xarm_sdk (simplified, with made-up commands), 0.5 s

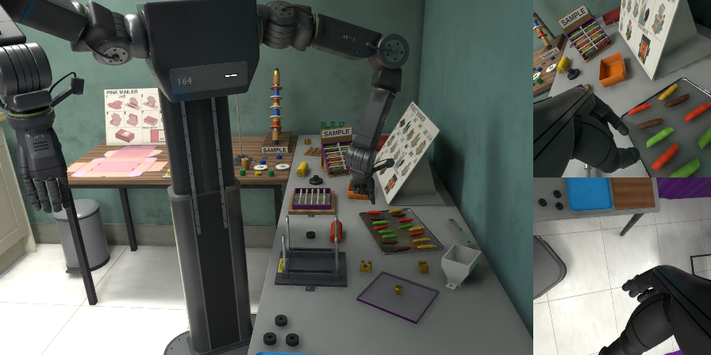R 421 -359 445, -70 -12 -71, 70 13 -71, 81, tips 13 -10 103, 18 89 104, 3 90 105, -11 90 102, -24 88 86. L 136 469 109, 14 23 -96, 95 -31 6, 9, tips 13 -24 105, 13 -55 106, 5 -36 62, -8 -34 55, -18 -33 50. Base. Camera 1219 -265 716, -87 32 -37, 36 93 -6
right.set_servo_cartesian([420.7, -358.8, 445.2, -135.1, -0.1, 100.1])
right.set_gripper_position(850)
right.move_thumb(12.5, -10.4, 103.3)
right.move_index(17.8, 89.0, 104.3)
right.move_middle(3.3, 89.6, 105.3)
right.move_ring(-10.5, 89.9, 102.2)
right.move_little(-23.7, 87.9, 85.8)
left.set_servo_cartesian([136.0, 468.6, 108.8, 176.3, -15.1, 72.6])
left.set_gripper_position(95)
left.move_thumb(12.7, -24.0, 104.8)
left.move_index(13.1, -54.6, 105.5)
left.move_middle(5.2, -36.4, 62.3)
left.move_ring(-8.5, -34.1, 55.3)
left.move_little(-18.1, -33.1, 50.0)
base.move(0.0, 0.0, 0.0)

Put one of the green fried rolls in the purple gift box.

right.set_servo_cartesian([420.6, -358.9, 445.2, -135.1, -0.1, 100.1])
left.set_servo_cartesian([115.0, 472.8, 44.9, 180.2, -14.9, 72.5])
left.set_gripper_position(92)
left.move_thumb(12.6, -24.0, 104.8)
left.move_index(12.8, -54.7, 105.7)
left.move_middle(5.0, -36.4, 62.6)
left.move_ring(-8.5, -34.2, 54.5)
left.move_little(-17.9, -33.1, 50.2)
